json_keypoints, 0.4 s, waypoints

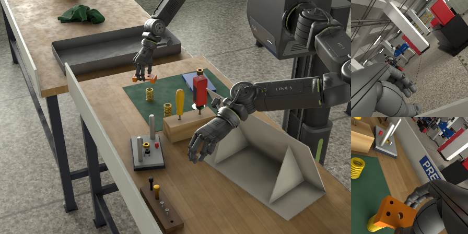R 465 -331 110, 1 0 -100, 75 66 1, 36, tips 12 12 105, 20 59 105, 5 63 105, -8 35 47, -18 35 42. L 523 448 295, 39 19 -90, -81 -39 -43, 18, tips 13 -24 105, 20 -55 106, 5 -55 106, -8 -34 55, -18 -33 50. Base. Camera 873 1370 1093, -25 -79 -56, -95 31 -1
{"right": {"points": [463.6, -330.3, 229.6, 443.7, -349.0, 109.4, 486.0, -312.1, 109.8], "thumb": [12.4, 12.4, 104.6], "index": [19.6, 59.0, 105.1], "middle": [5.4, 63.4, 104.7], "ring": [-8.0, 35.3, 47.2], "little": [-18.1, 35.2, 42.5]}, "left": {"points": [476.6, 424.8, 402.7, 507.8, 440.1, 286.2, 538.9, 455.2, 302.9], "thumb": [12.6, -24.0, 104.8], "index": [19.7, -55.1, 105.7], "middle": [5.4, -55.0, 105.6], "ring": [-8.2, -33.5, 55.5], "little": [-17.8, -32.7, 49.6]}, "base": [0.0, 0.0, 0.000]}

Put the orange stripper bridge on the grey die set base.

{"right": {"points": [544.1, -184.2, 263.8, 527.4, -191.9, 143.4, 567.7, -183.3, 144.4], "thumb": [14.6, 43.9, 95.6], "index": [17.8, 43.5, 100.6], "middle": [4.4, 50.1, 100.4], "ring": [-8.6, 35.9, 47.2], "little": [-17.8, 35.2, 42.4]}, "left": {"points": [475.8, 425.4, 402.9, 507.0, 440.6, 286.4, 538.3, 455.8, 303.1], "thumb": [12.7, -23.4, 104.9], "middle": [5.4, -55.4, 105.6], "ring": [-8.2, -33.5, 55.1], "little": [-17.5, -32.7, 49.6]}}
